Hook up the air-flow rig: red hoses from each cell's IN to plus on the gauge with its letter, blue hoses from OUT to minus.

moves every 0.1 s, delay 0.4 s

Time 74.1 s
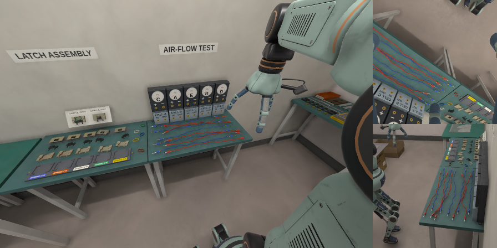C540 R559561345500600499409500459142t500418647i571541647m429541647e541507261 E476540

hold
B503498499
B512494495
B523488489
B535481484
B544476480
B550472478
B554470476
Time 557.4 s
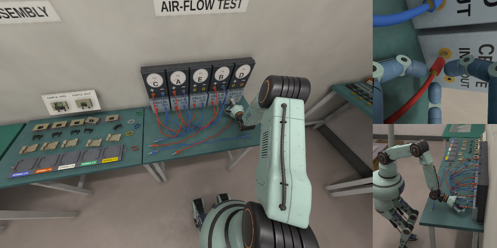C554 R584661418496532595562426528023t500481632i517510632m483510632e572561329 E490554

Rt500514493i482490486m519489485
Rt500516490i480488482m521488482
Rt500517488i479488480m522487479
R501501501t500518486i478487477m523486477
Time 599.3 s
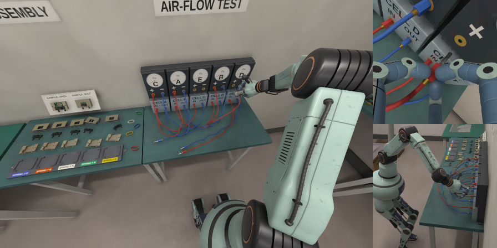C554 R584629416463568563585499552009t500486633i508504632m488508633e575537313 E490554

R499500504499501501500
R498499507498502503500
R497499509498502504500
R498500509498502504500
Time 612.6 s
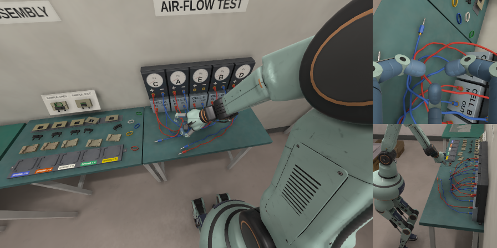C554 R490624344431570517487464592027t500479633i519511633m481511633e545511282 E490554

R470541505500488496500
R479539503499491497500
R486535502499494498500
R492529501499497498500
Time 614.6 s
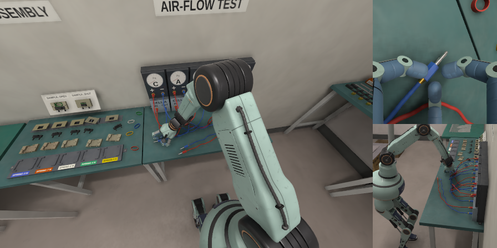C554 R458666347438578489446468577018t500482631i515509631m485509630e520544315 E490554

Rt500505501i496498500m504497500
Rt500505500i495497500m504496500
Rt500500499i495498500m500499500
Rt500502499i497498499m503497498
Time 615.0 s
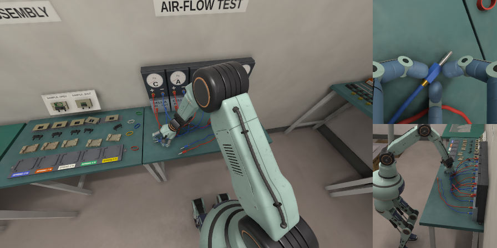C554 R458668348439578488445469578020t500482632i516509633m484510633e519545316 E490554

Rt500504497i495496496m506495495
hold
hold
hold
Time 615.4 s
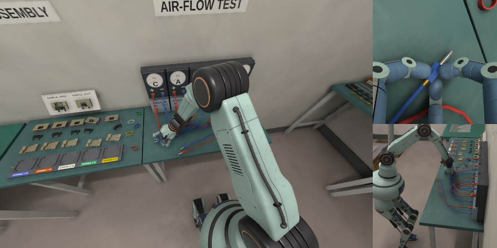C554 R458668348439578488445469578013t500486633i512507633m487509634e519545316 E490554

hold
hold
hold
R499500500
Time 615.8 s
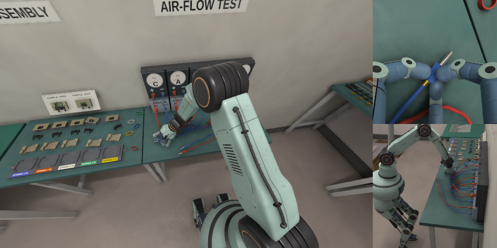C554 R458668348439578488445469578010t500486632i508505630m488509633e519545316 E490554

R499497500
R500491500
R501488500t500503499i500501501m503496498
R500491500
hold
R500500500
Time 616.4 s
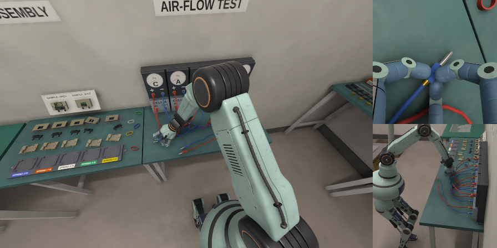C554 R458668347439578488445469578009t500486633i508504630m488508633e519545315 E490554

hold
R501498500t500504497i499499499m505496496
R505491501501501500500t500506496i496498498m507494495
R511482502502503500500m508494495
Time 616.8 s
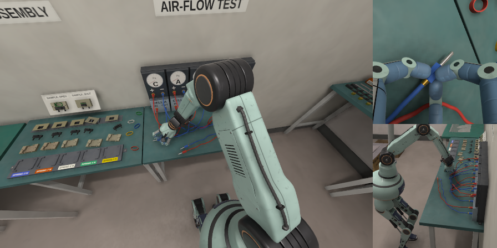C554 R458664347439578488445469578009t500486633i508505630m488508633e520543314 E490554

R518472497502505500500
R524467490501506500500t500507496m508494494
R529466482500507499500
R534467478500508498500t500508495i497498499m509493493
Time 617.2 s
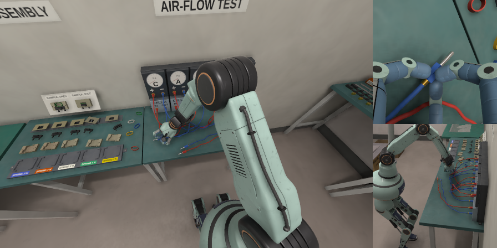C554 R460662348439578490446468578008t500486633i507504630m488508633e521541313 E490554

R538469482501511498500t500508495i496497498m510492492
R543470490502513498500t500509494i496497498m511491491
R546471496503515498500
R545473499503516498500
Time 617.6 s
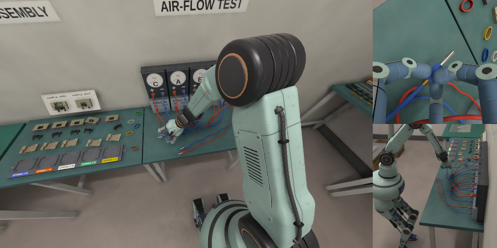C554 R471648342438579497454467583007t500486633i505504629m489509634e529528303 E490554

R546475501504517498500i501500502m508490492
R547477503505518498500
R546481504505518498500m507489492
R546483505504519497500
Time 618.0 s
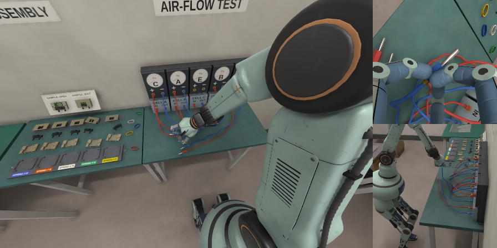C554 R489635339441580513471464589002t500487633i501501625m492510633e540514287 E490554

R546487505503519497500
R546490506503519497500i502501503m506488491
R546494508502519497500
R545496509502519497500
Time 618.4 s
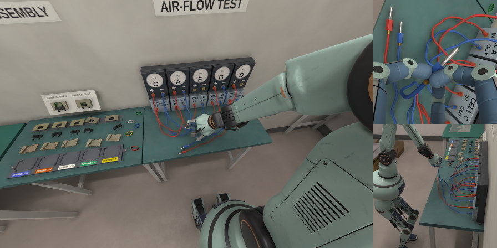C554 R510625341449579533495458591002t500487633i501501625m492510633e548507270 E490554

R547497512501519497500
R547497515501519497500
R548498519501519497500i502501504m506487491
R548499523502518497500
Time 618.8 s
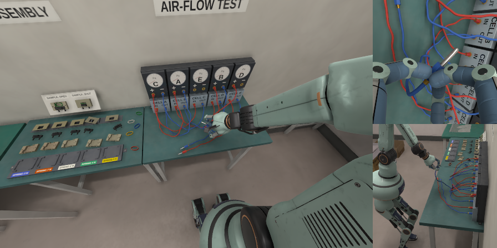C554 R530621344463579549519455587002t500487633i501501625m492510633e550504260 E490554

R547499527502517497500
R546500529501516497500m506486491
R543500531501515497500
R542501534502514497500
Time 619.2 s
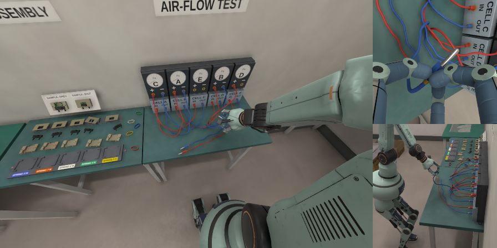C554 R551620352481579558540453578002t500487633i501501625m492510633e550504260 E490554

R540501537503512498500
R539502540503511498500t500509493i503502504m506486490
R534504544503509498500
R529505547503507498500
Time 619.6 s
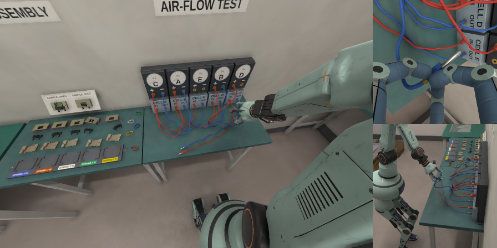C554 R571620364497579562555450567002t500487634i500501625m491509634e553506269 E490554

R527506549504506498500
R525506550504505498500
R521506550505503499500
R518507551505500498500t500510493i503501504m511489489
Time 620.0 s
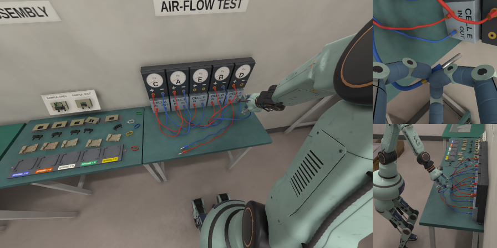C554 R587622381508576564563446556003t500486634i501501626m489508634e558512283 E490554

R509507548505498498500
R501507542504498499500
R496506534504498499500m513491488
R495505526503497499500
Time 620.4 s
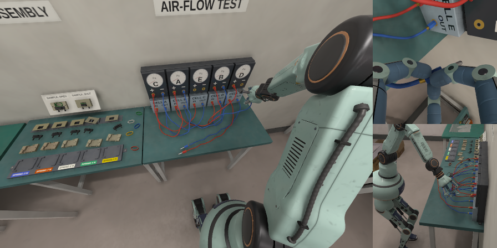C554 R598625402513572568566442549005t500486634i501502626m486506635e564521298 E490554

R497502515
hold
R500499501501500500500t500508494i503501504m512492490
Ri504502504m512493491
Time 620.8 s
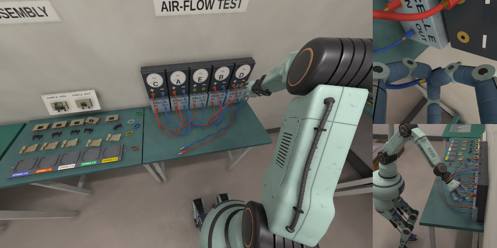C554 R598629418513568572563439547005t500487634i502501627m486506635e567530309 E490554

R500500501
Rt500507494m511494491
hold
Rm511493491
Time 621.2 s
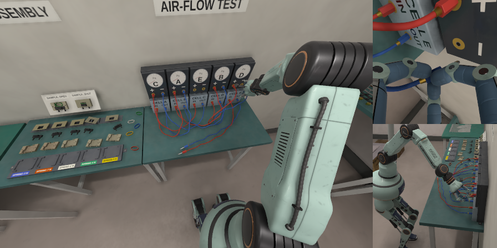C554 R598629421512567573563438547005t500486634i503502627m486507634e567533311 E490554

Ri501501502m511494491
R500500502500498501500
R499501504500496503500i500500501m511494491
R499503504499495505500i499500501
